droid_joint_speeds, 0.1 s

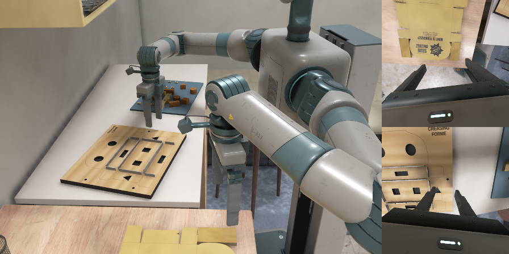R joints 73 56 -71 127 85 -99 -74, 480 -274 80, 1 0 -100, -59 -80 -1, 62. L joints 108 78 -85 141 110 -100 65, 355 365 207, 0 0 -100, 0 -100 0, 128. Torso joints 700. Base. Camera 516 980 761, -12 -86 -50, -99 16 -3

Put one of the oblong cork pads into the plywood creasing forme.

[-0.12, 0.55, 0.11, 0.00, 0.07, 0.14, 0.15, 0.52, 0.00, 0.00, 0.00, 0.00, 0.00, 0.00, 0.00, 0.00, 0.000, 0.000, 0.000, 0.00]
